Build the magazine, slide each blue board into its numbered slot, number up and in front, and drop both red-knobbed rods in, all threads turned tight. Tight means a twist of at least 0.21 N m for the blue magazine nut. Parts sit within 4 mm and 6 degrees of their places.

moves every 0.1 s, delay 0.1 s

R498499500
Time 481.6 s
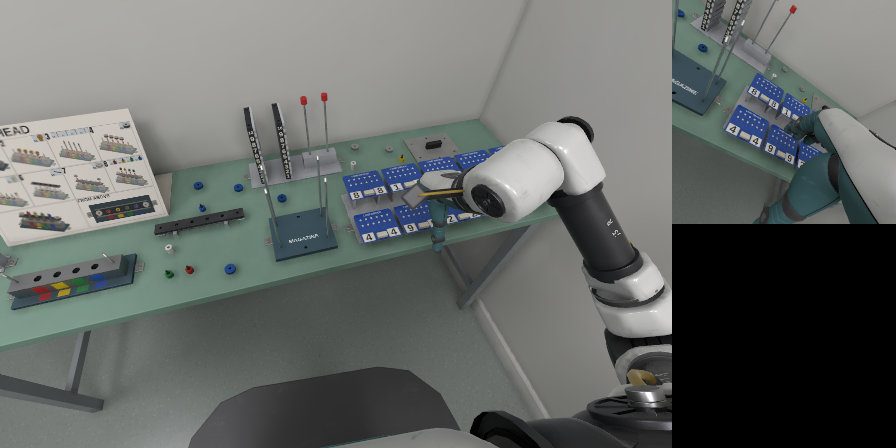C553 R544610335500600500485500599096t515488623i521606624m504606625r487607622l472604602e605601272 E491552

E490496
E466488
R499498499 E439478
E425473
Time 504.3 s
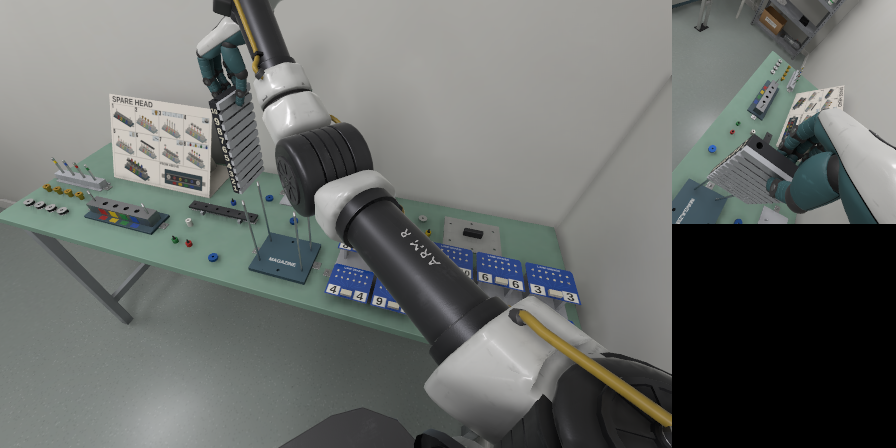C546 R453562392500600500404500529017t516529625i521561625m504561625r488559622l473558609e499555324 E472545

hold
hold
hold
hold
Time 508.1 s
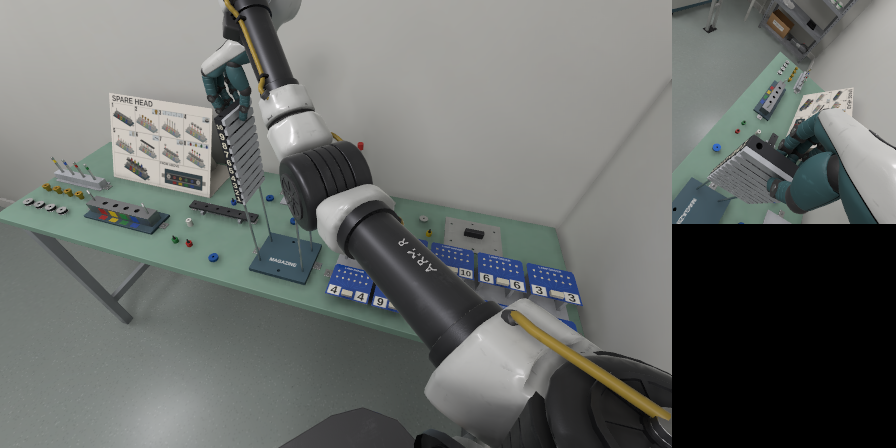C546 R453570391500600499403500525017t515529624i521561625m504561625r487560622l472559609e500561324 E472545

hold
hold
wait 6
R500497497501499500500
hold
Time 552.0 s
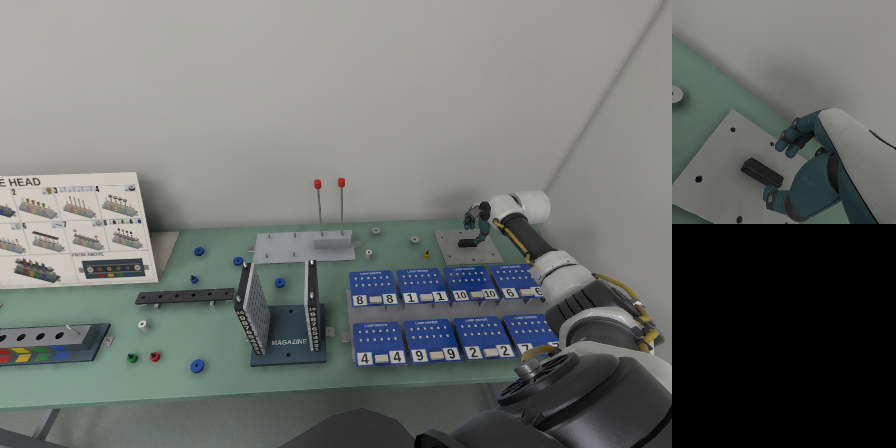C546 R603664400500600500493500600041t515519624i524575625m507575625r490540566l478539560e593600297 E472545

R499509499
R498516499
R498520499
R498518499
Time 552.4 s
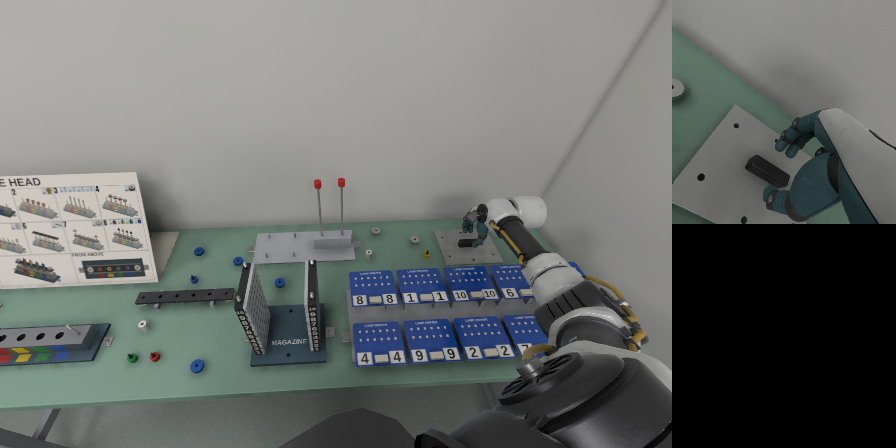C546 R603670400500600500493500600041t515519624i524575625m507575625r490540566l478539560e589602299 E472545

R498513499
R499506499
hold
hold
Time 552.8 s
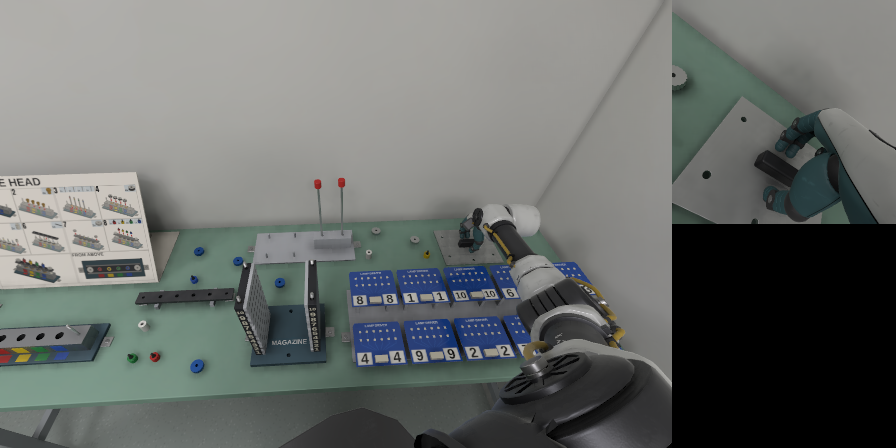C546 R603674400500600500494500600041t515519624i524575625m507575625r490540566l478539560e585604301 E472545

R499497498
hold
Rt500504500i500495500m500496500
hold
Rt500504500i500495500m500496500
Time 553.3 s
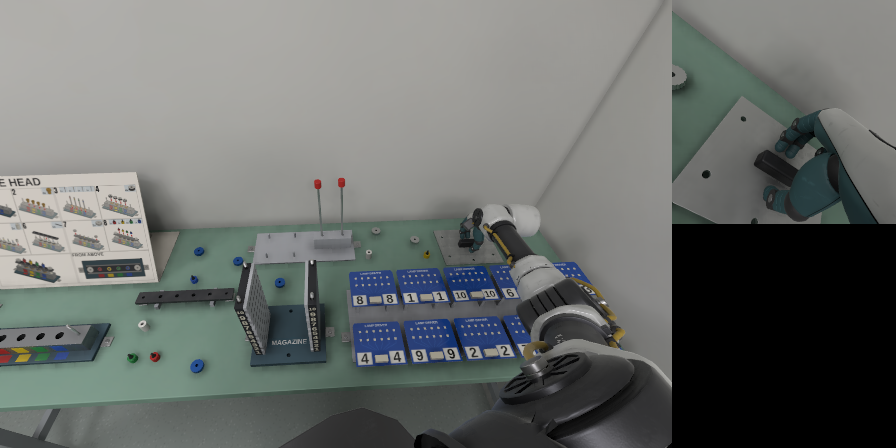C546 R603674400500600500494500600036t515522624i524571625m506573625r490540566l478539560e585604301 E472545

Rt500503500i500495500m500496500
Rt500503500i500495500m500496500
Rt499503500i500495500m500496500
Rt499503500i500495500m500496500
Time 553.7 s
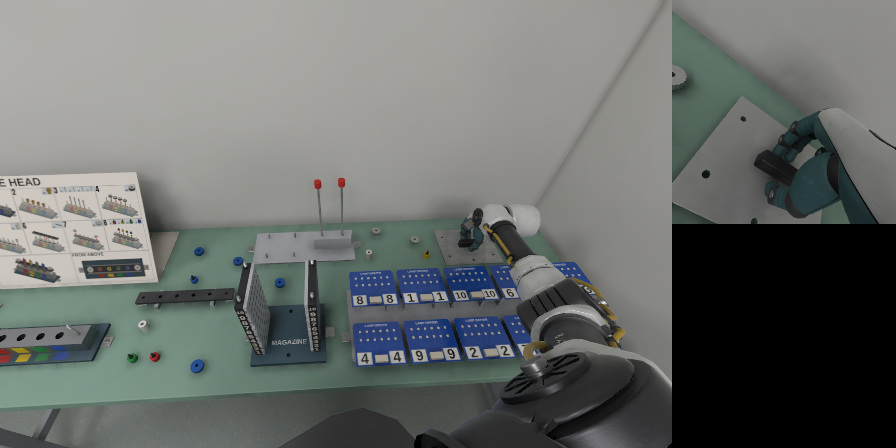C546 R603674400500600500494500600027t515525624i524566625m506568625r490540566l478539560e585604301 E472545

Rt500503500i500495500m500496500
Rt500503500i500495500m500496500
Rt500498500i500495500m500496500
Ri500499500m500496500
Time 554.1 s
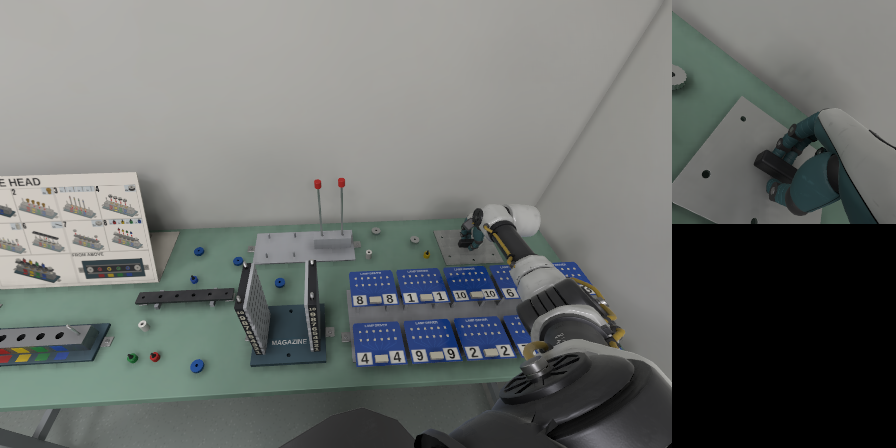C546 R603674400500600500494500600020t515528624i524561626m506563625r490540566l478539560e585604301 E472545

Rm500496500
Rt500499500m500496500
Rt500501500i500498499m500501500
Rt501505499i499496499m500499499r500500499l501500499
Rt501510498i499494498m500497498r500500497l501500497
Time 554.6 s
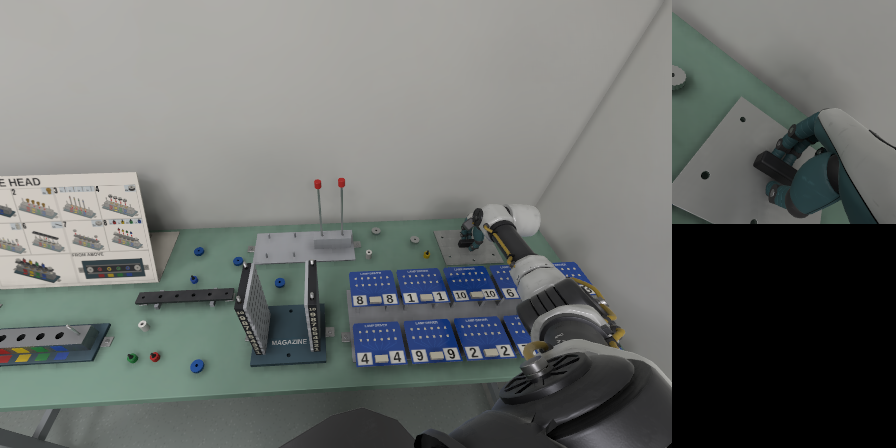C546 R603674400500600500494500600020t515525624i524560625m507561625r490540566l478539560e585604301 E472545

Rt501514497i499492498m499494498
Rr500500497
Rt501510497i499493498m500495498r500500497l501500498
Rt501511497i498492498m500495498l501501498
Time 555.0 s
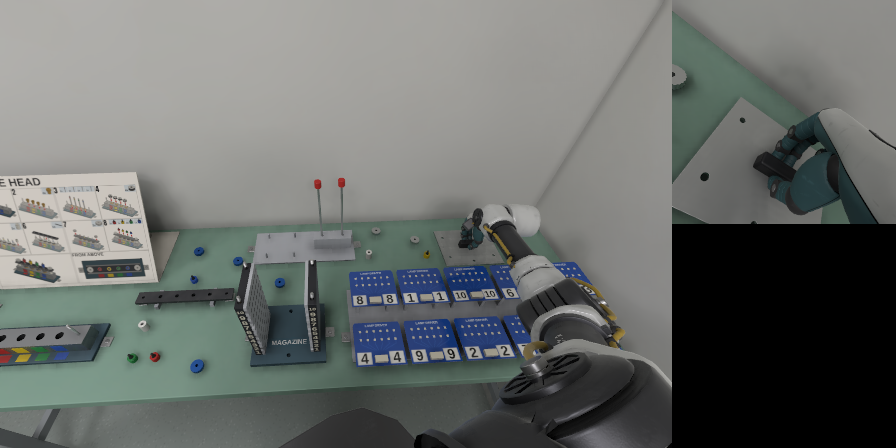C546 R603674400500600500494500600012t515531623i524558625m506558624r490540563l479539557e585604301 E472545

R499494498r500500497l501500498
R499488498r500500497l500500498
R499477499t501512497i499492497m500494498l500500498
R497464499t501513497r500501497l500500498
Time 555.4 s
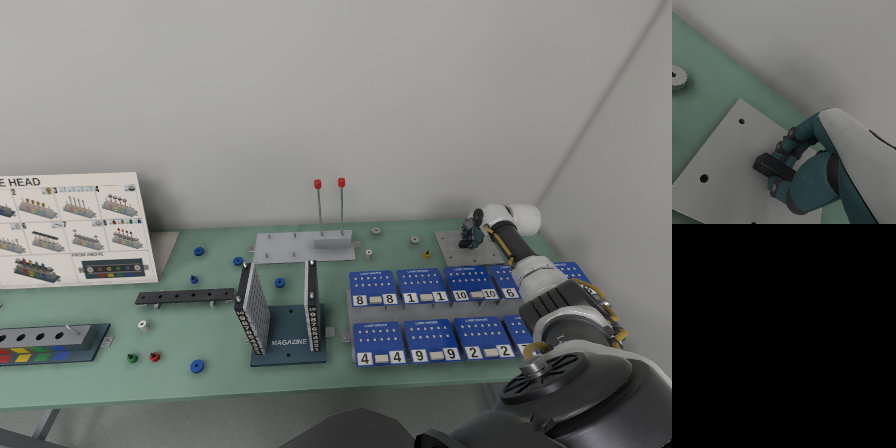C546 R603672400500600500494500600012t515531623i523557626m506558624r491540559l479540554e588603299 E472545

R489453496
R476450493500499500500l500501498
R465451491500498500500
R459455491500498500500t502513496r499501499
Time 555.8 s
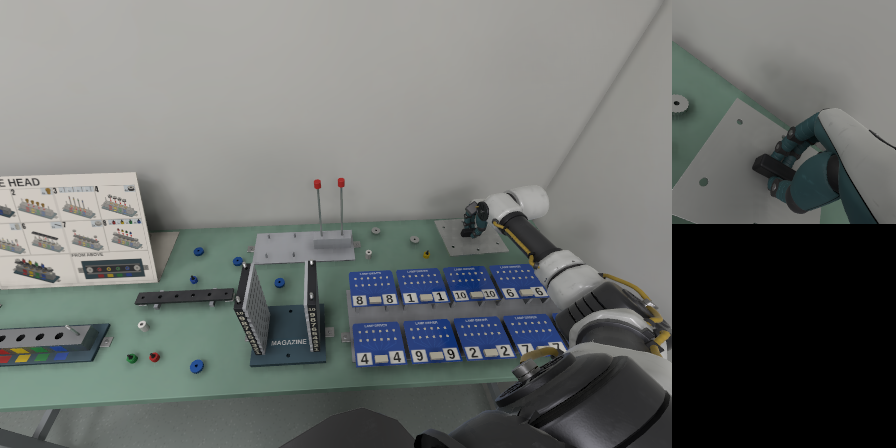C546 R597656399500600500493500600011t515531624i524557625m507558625r491541557l479540552e599595293 E472545

R456456490500498500500
R455458490499498501500r499501499l500501500
R454460489499497501500
R452461488500497500500
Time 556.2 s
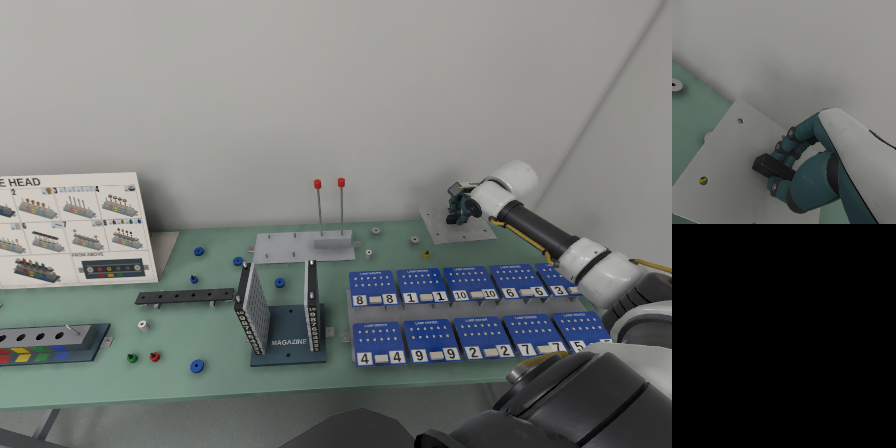C546 R580640395500600500490500600011t515531624i524557625m507558625r490542556l478541551e605586293 E472545

R452464486500497500500
R451465485
R451465485500498501500
R452465484500498500500
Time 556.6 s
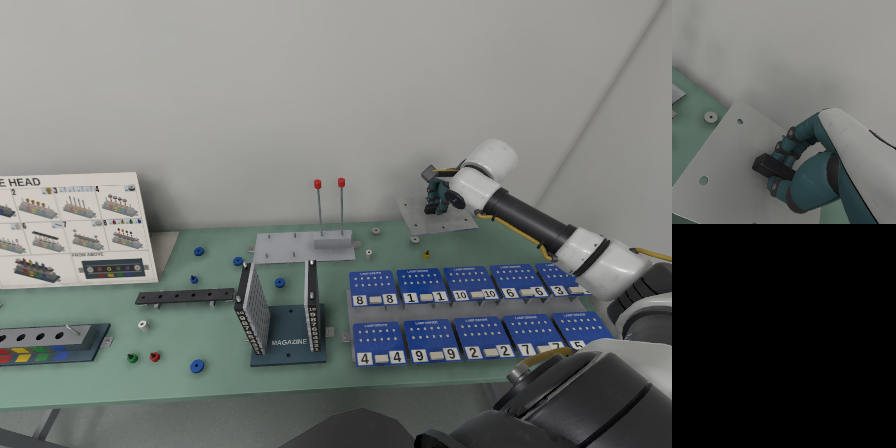C546 R561626390500600500487500599011t515531624i524557625m507558625r490542556l478542551e602589295 E472545

R453464483499497500500
R453462482
R457463484500498500500
R461465485
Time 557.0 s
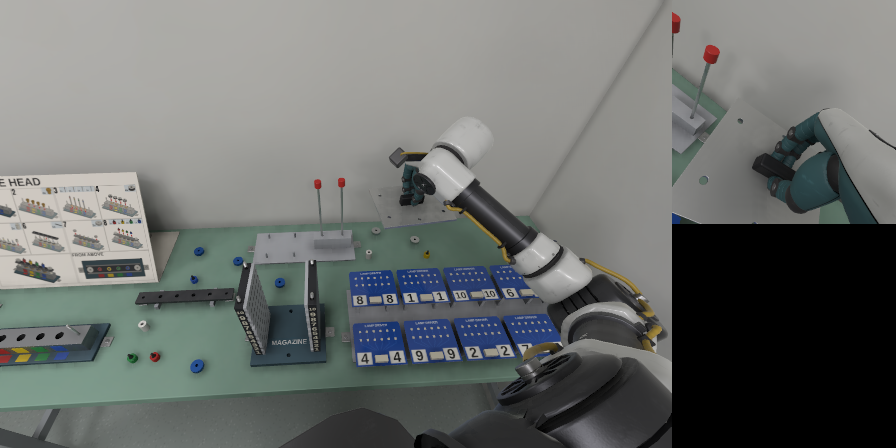C546 R543613383500600500484500599011t515531624i524557625m507558625r490542556l478542551e586603301 E472545

R469470488500499500500
R479478491499499500500
R489487494
hold
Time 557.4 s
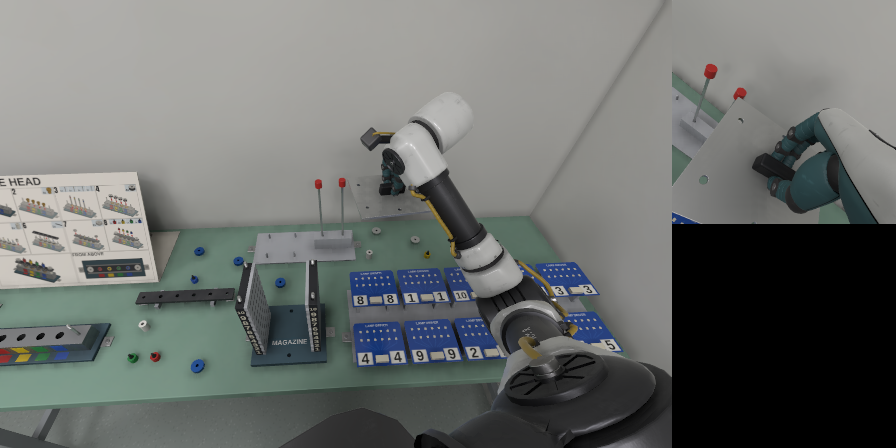C546 R533603379500600500483500599011t515531624i524557625m507558625r490542556l478542551e570609307 E472545

R499496498
hold
Rt503514496r500501499
hold
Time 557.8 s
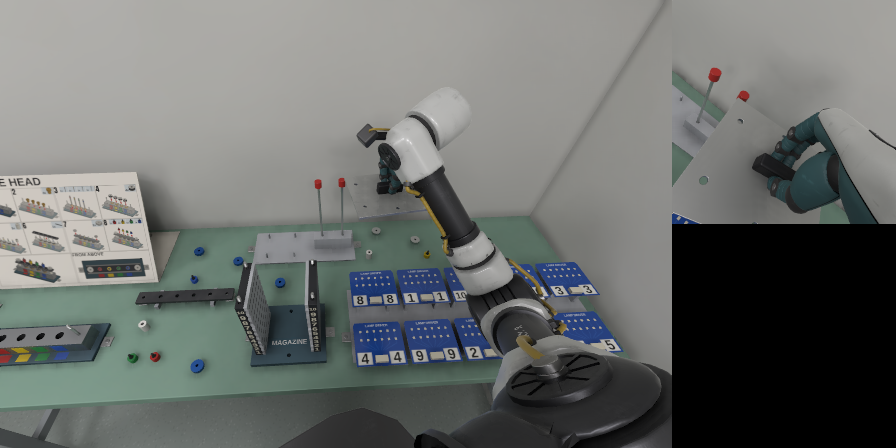C546 R532603379500600500483500598011t515531624i524557625m507558625r490542556l478542551e569609307 E472545

B500506498
B500515496
B500527493
B501538490
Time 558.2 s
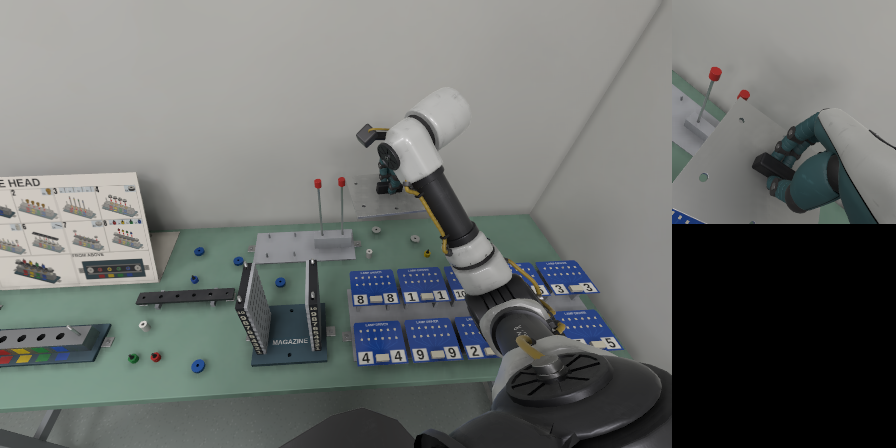C546 R531603378500600499483501598011t516531624i524557625m507557625r490543556l478542551e565610305 E472545

B501548487
R495496498 B501555485
B501561483
B501566481
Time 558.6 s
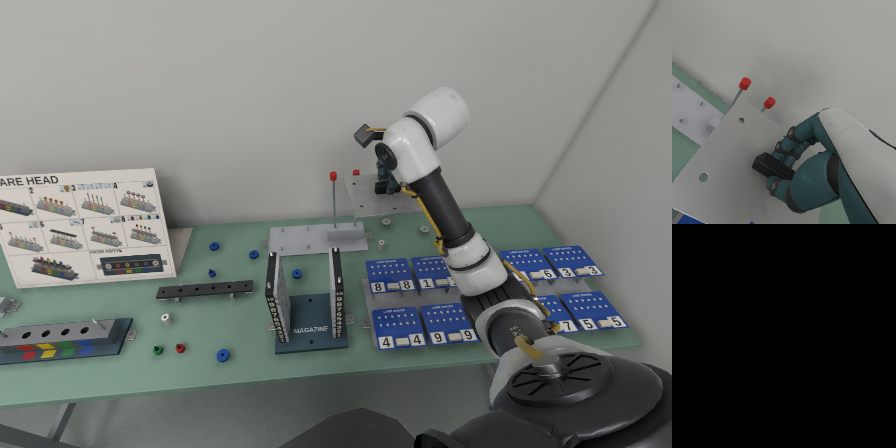C546 R531602378500600500482500598011t516531624i524557625m507557625r490543556l478542551e565610305 E472545

B501568481
B502568481
B502568481
B501564482
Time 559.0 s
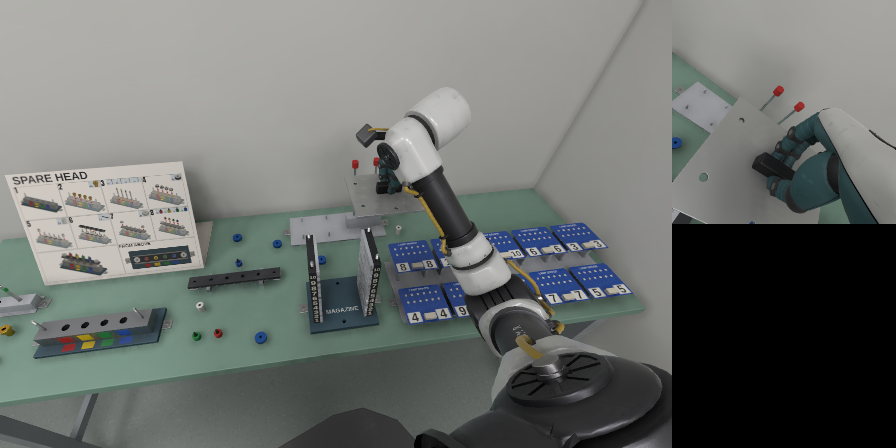C545 R532603379500600500483500598011t516531624i524557625m507557625r490543556l478542551e566609305 E472545

B501558484
B501552485
B501544487
B500533491
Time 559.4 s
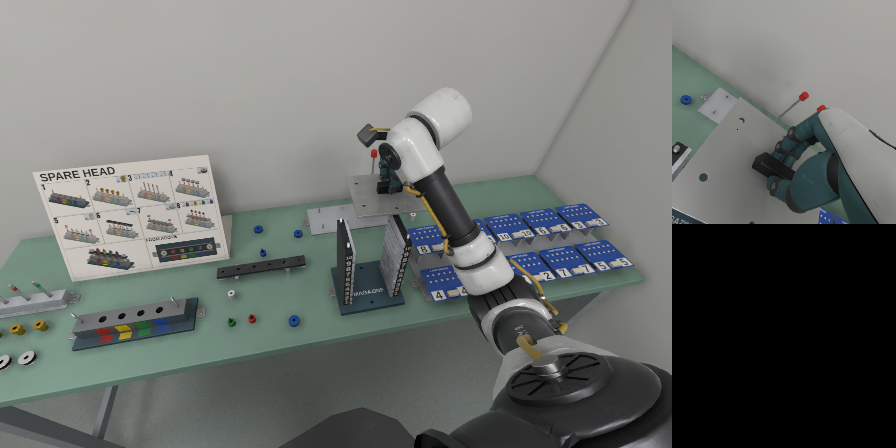C545 R533603379500600500483500598011t516531624i524557625m507557625r490543556l478542551e570609307 E472545

B500523494
B500512497
hold
hold
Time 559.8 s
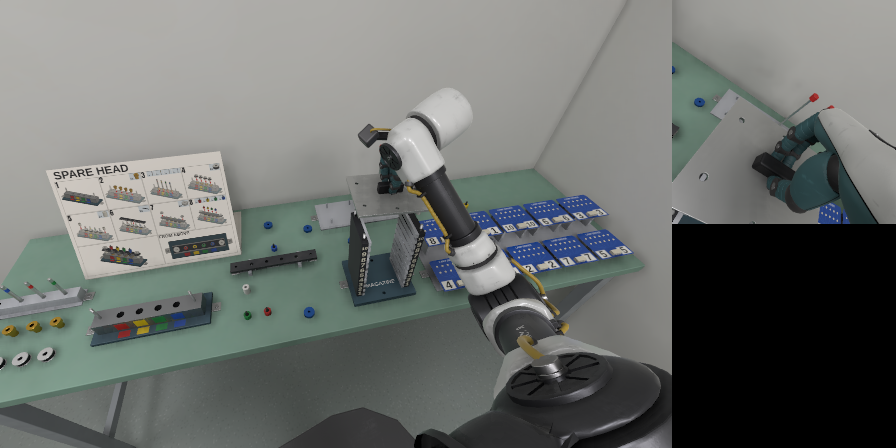C545 R533603379500600500483500598011t516531624i524557625m507557625r490543556l478542551e572609308 E472545

hold
hold
hold
R496497493500499500500
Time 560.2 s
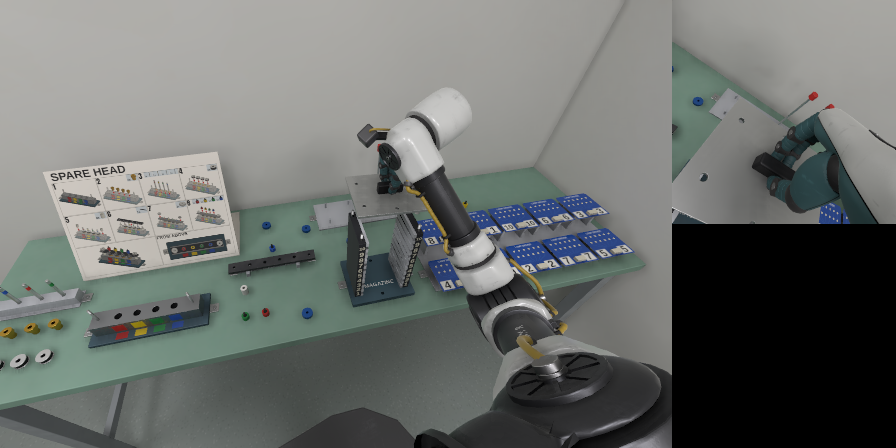C546 R532603379500600499483500598011t516531624i524557625m507557625r490543556l478542551e568609307 E472545

R497499489500498500500
R498503482500497500500
R497506477501497500500
R497510480501497500500
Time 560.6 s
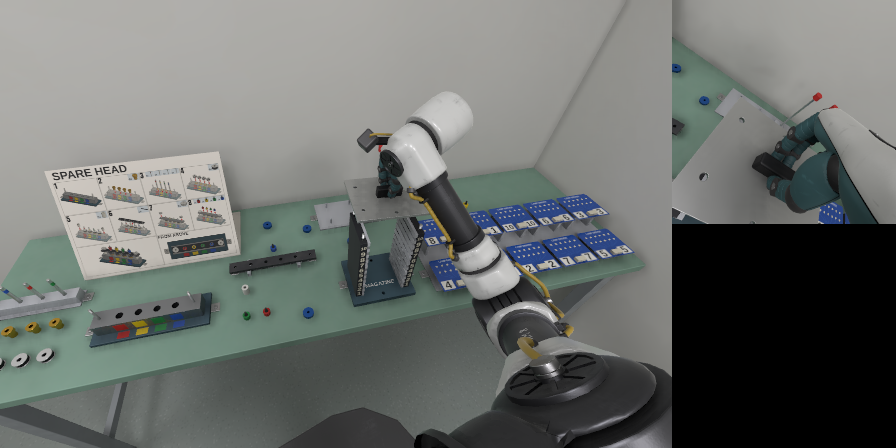C546 R532604374500600500480500598011t516531624i524557625m507557625r490543556l478542551e576609303 E472545

R496511487
R497511495
R497509498t501514496m499495498
R498505500
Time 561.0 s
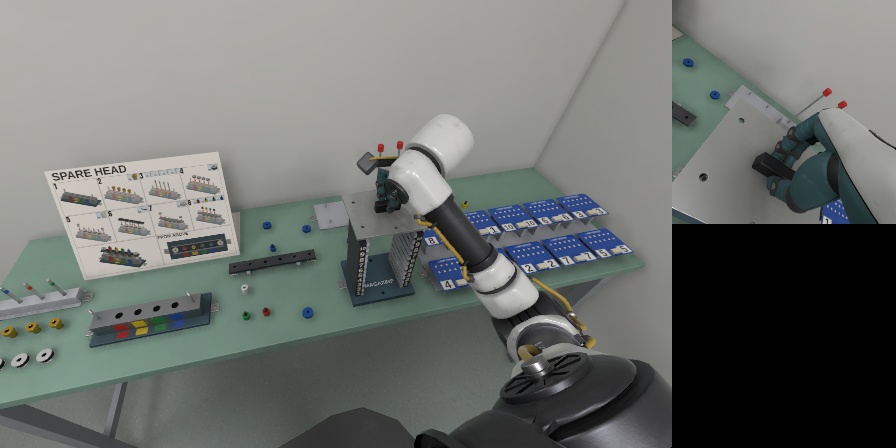C546 R531609370500600501478499597011t516531624i524557625m507557625r490543556l478542551e578611299 E472545

hold
hold
hold
R499498499500500499500
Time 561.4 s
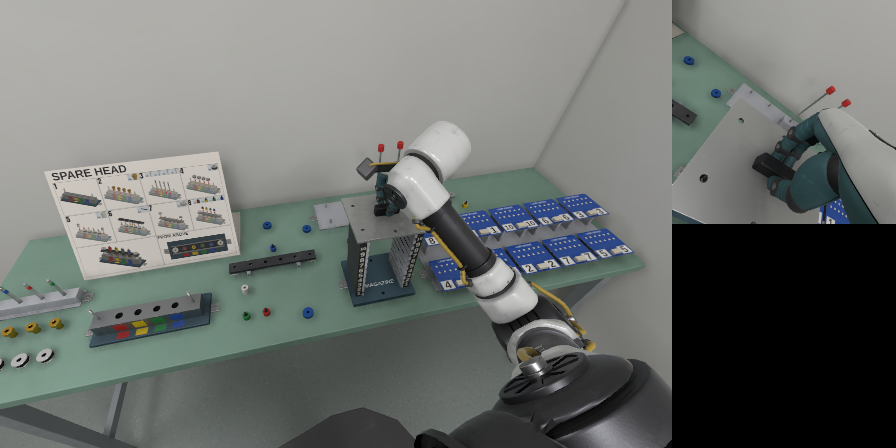C546 R531611370500600500478500597011t516531624i524557625m506558625r490543556l478542551e578612298 E472545

R499499500500501498500
R499500501501501497500
R499500502501501497500
hold
